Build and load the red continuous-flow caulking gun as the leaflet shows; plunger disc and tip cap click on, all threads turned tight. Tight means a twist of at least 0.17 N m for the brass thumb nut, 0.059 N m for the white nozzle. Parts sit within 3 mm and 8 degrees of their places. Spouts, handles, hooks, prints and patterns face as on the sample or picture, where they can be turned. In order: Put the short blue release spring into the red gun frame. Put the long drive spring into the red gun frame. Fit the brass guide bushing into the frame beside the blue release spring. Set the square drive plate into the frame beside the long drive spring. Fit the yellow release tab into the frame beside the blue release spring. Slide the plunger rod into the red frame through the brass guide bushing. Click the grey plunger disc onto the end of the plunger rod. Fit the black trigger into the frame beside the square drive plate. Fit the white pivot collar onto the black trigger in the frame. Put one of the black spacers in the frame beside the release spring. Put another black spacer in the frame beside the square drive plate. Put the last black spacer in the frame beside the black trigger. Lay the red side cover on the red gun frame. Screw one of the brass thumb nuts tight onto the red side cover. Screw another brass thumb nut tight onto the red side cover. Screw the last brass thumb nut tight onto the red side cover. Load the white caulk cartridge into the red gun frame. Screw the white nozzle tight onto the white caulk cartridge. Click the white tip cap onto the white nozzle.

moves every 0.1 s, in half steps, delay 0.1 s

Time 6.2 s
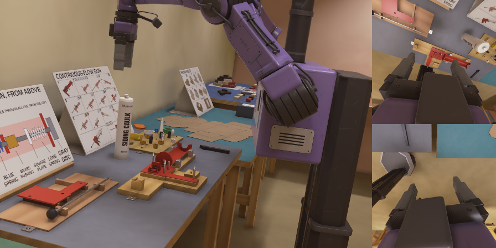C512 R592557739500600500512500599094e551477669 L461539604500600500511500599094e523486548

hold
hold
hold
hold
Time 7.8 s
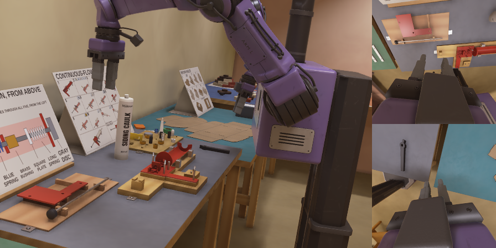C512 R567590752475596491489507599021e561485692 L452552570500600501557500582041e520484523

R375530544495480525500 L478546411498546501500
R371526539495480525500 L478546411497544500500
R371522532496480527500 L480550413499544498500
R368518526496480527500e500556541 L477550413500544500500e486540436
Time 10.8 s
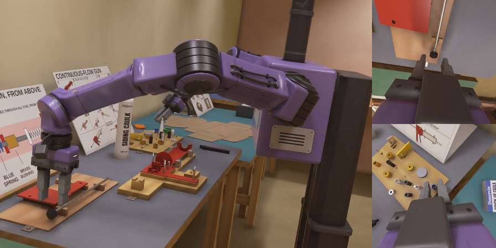C512 R486609757440570461446500584021e560532716 L437610513500600500595500470041e509521487

Re535522510
Re529522510
Re528522508
Re526522507
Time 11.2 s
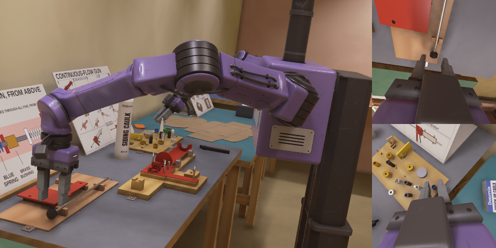C512 R486609757440571461446500584021e566535718 L437610513500600500595500470041e509522487

Re522522505 Le498500501
Re522522505
Re519524505 Le498498501
R501498502
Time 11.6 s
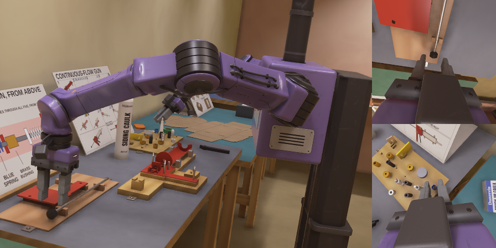C512 R486609757441571462446500584021e569539719 L437610513500600500595500470041e509522487

hold
hold
hold
hold
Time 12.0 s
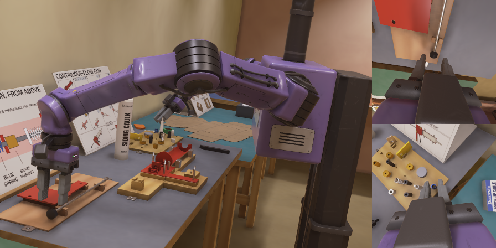C512 R486609757441571462446500584021e570541719 L437610513500600500595500470041e509521487

R502506496
R502516493
R504530492
R504542492
R502544496
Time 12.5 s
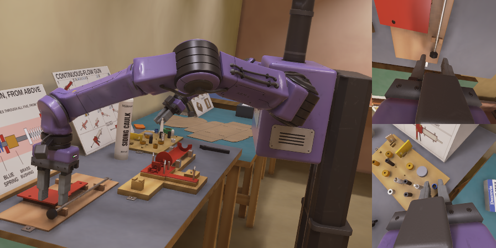C512 R487611756440570461446500584021e571541719 L437610513500600500595500470041e509521487

R502538499
R500526500
R500516500
hold
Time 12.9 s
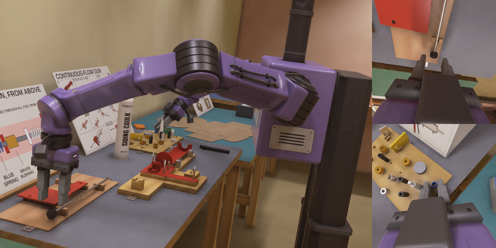C512 R487618756440570461446500584021e568543718 L437610513500600500595500470041e509521487

hold
hold
R502500499502500499490
hold
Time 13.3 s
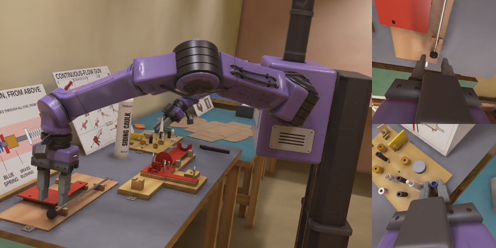C512 R487619756440570461446500584021e567544718 L437610513500600500595500470041e509521487

hold
hold
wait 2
R500490500
R500478500
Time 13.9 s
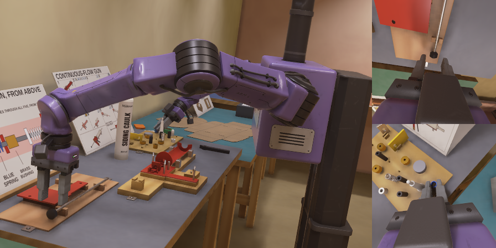C512 R487619756441571462446500584015e568544718 L437610513500600500595500470041e509521487

R500450497502500499500
R501424494506498498500
R501394489509496495500
R500378482514494491500
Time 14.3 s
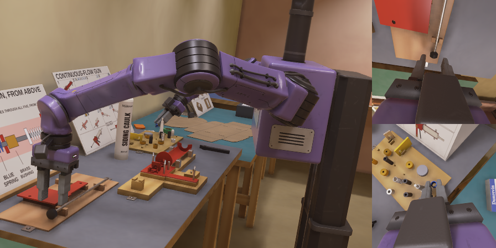C512 R487610755442572463446499584015e572540719 L437610513500600500595500470041e509521487

R500370472517494489500
R501370463520492486500
R503374453523492486500
R504380445524492485500
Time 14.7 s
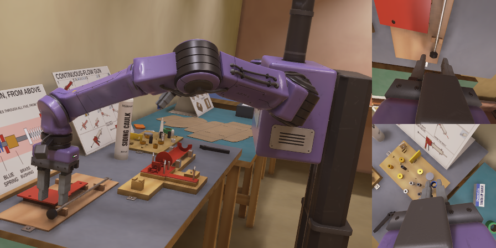C512 R487588750448579469442494581015e584539720 L437610513500600500595500470041e509521487

R503390432526492484500
R503398419526490484500
R503408404524490482500
R504418395524490482500
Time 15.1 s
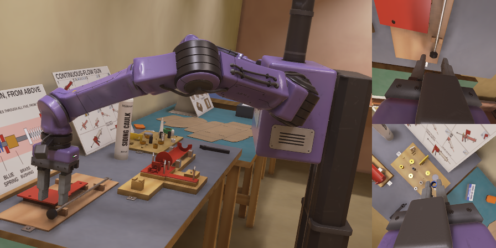C512 R488570739456587479438487577015e588539720 L437610513500600500595500470041e509521487

R504432385524490482500
R504444380524490482500
R505456374523490484500
R505468371523490484500
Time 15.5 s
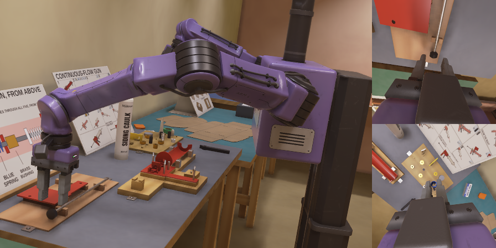C512 R488558720465593491433482572015e586537720 L437610513500600500595500470041e509521487

R505478368523490484500
R507486367524490482500
R505494368524490482500e437454490
R505502368523490484500e430452485
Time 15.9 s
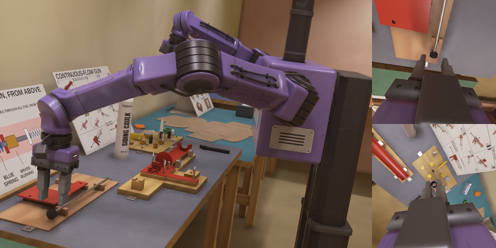C512 R489554698474597503427478565015e580530719 L437610513500600500595500470041e509521487

R504510370523490484500e425446479
R505516371521492485500
R505520374523492484500
R506526373521492485500
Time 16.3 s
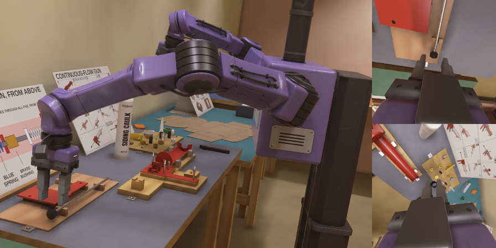C512 R489555676483597516422477558015e567521716 L437610513500600500595500470041e509521487

R506530376523490486500e404434434
R506536376523490486500e401440421
R504542377524490485500e395448408
R504548377523492484500e395454392
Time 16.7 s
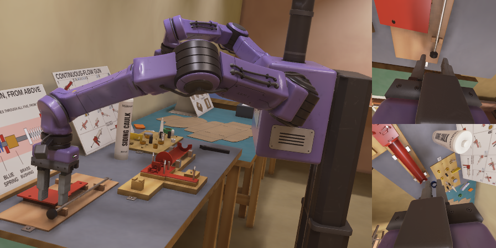C512 R490560654490595529417476550015e551509706 L437610513500600500595500470041e509521487

R504554380523492484500e399464381
R504558382523492486500e407478372
R505564387523490486500e413492367
R503568391523490486500e422508362
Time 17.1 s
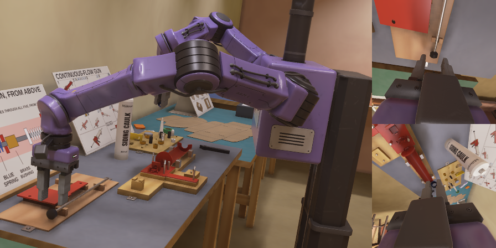C512 R491570634497590543413477543015e533502686 L437610513500600500595500470041e509521487

R504574395521492485500e431522360
R504580401521492485500e439538361
R503588409521492485500e449552366
R503594419520492486500e458564374
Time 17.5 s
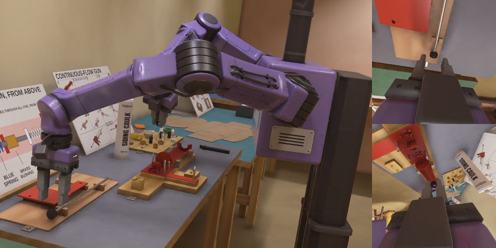C512 R491582616503584555409480536015e520504661 L437610512500600500595500470041e509521487

R502600433517492489500e467574392
R501600448514494491500e477578413
R500586466e484568443
R499564480e490552469
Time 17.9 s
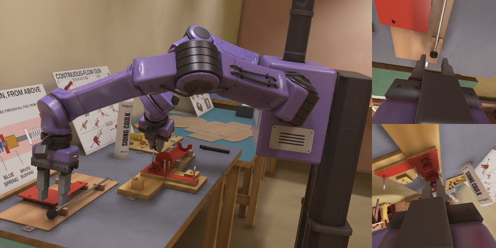C512 R492599605506577564406482530015e514516641 L437610512500600500595500470041e509521487

R499536493
L501498502
R500504500
hold
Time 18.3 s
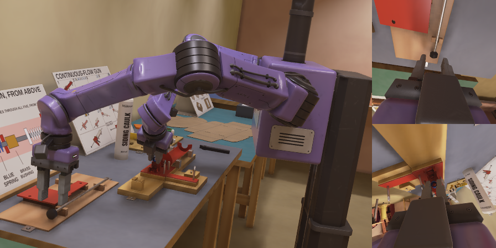C512 R492605603506577564406483530015e513523637 L437610513500600500595500470041e509521487

hold
R498506501
R500512503
R500522503
R501526502
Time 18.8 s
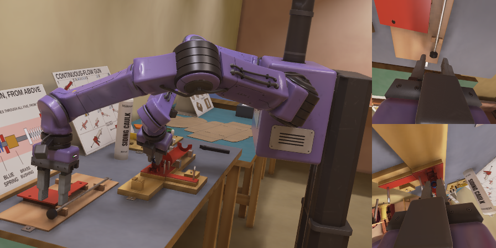C512 R492607603506577564406483530015e512523637 L437610513500600500595500470041e509521487

R500524500
R500518500
hold
hold
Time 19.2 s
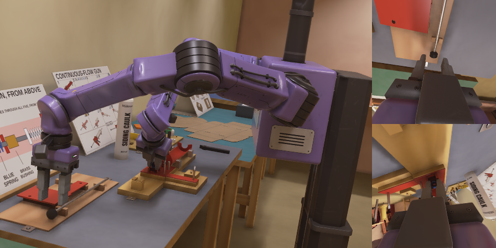C512 R492610603506577564406483530015e512526637 L437610513500600500595500470041e509521487

hold
hold
R501500502500500500510
R501500502500500500503
R500496500500500500496
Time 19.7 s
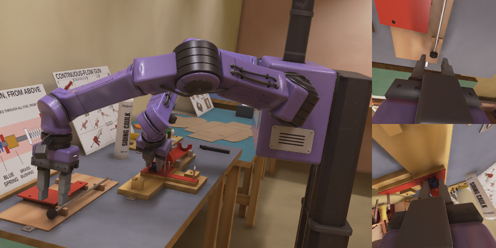C512 R492611603506577564406483530025e512526637 L437610513500600500595500470041e509521487

R500486500
R501468504
R500446513500500503497e505462522
R501436530498506507500
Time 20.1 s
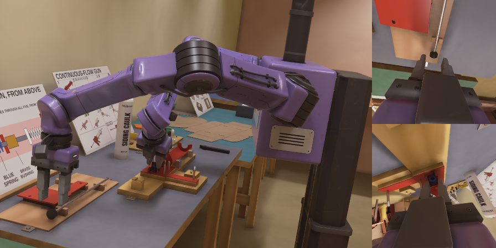C512 R492608604506577564406483530021e512524637 L437610513500600500595500470041e509521487

R502436556492512512500
R503448578487518519500
R504462596482524525500e523450624
R505476600480528529512e530464631
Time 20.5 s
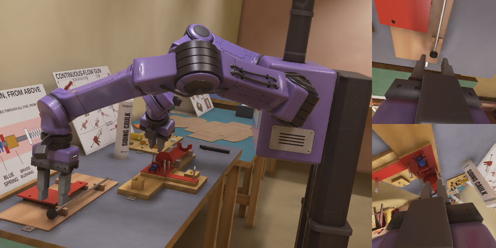C512 R492597613504580559410477537018e514515648 L437610512500600500595500470041e509521487

R505484603481530531500e539476634
R505490600481528531500e548484629
R505494600480528529500e556492627
R504496598479528531500e568498626
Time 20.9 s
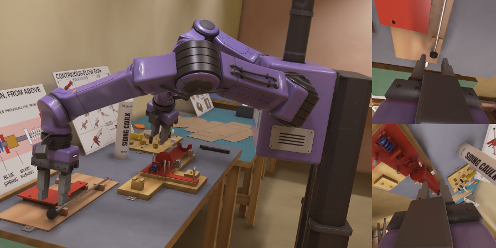C512 R493595631497587549423466554030e520510671 L437610513500600500595500470041e509521487

R505498600479528531500e578510625
R505500600480528532500e587518620
R505500600481528531500e596528615
R503502601480528529500e605540608
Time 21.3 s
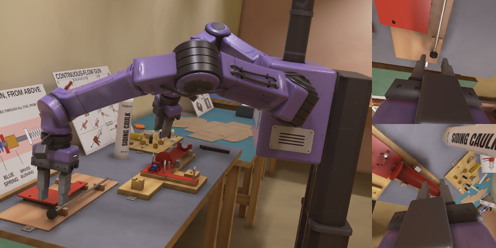C512 R493594648488591539440462571030e533511692 L437610513500600500595500470041e509521487

R505504603480528529500e618552602
R505506603479530531500e629566593
R506508601480530532500
R505508603480530532500
